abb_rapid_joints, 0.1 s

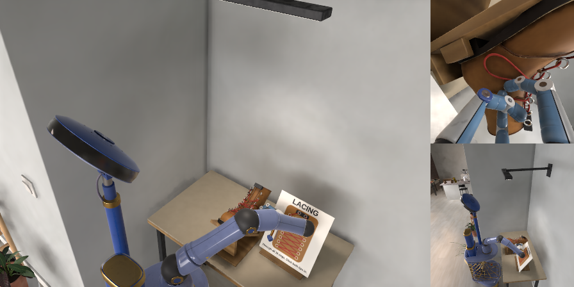R joints 39 48 9 77 51 102 -131, 528 -73 964, 1 95 -31, 2 31 95, 18, tips 0 27 99, 11 6 133, -10 6 132. Torso joints 432. Base. Camera -517 -618 2174, 65 50 -57, 62 -79 2
MoveAbsJ [39.1,47.7,8.5,76.9,51.2,101.6,-131.2], vmax, fine, tool0;
g_MoveTo 18.3;
Set_thumb [0.0,27.2,98.6];
Set_index [10.5,6.1,132.6];
Set_middle [-10.4,5.9,132.4];
Set_torso [432.1];
Set_base [0.0,0.0,0.0];

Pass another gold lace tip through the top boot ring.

MoveAbsJ [39.0,47.6,8.5,77.0,51.2,101.5,-131.2], vmax, fine, tool0;
g_MoveTo 18.7;
Set_thumb [0.0,27.2,99.6];
Set_index [10.1,6.1,132.6];
Set_middle [-10.8,5.7,132.2];
